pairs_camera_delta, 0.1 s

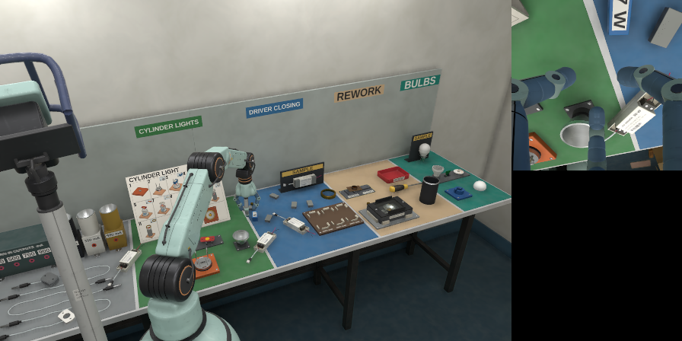R -37 177 1690, 6 87 48, 86 20 -47, 47, tips 0 -32 146, 27 15 146, -28 16 147. Base. Camera 1082, -5 -87 -49

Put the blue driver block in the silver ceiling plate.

position x=+23 y=+2 z=+37 rotation rx=+0.4 ry=-1.2 rz=-1.0 grip=+1 thumb thumb_x=+0 thumb_y=+0 thumb_z=+0 index index_x=+0 index_y=+0 index_z=+0 middle middle_x=+0 middle_y=+0 middle_z=+0 | base forward=+0 left=+0 turn_left=+0.0
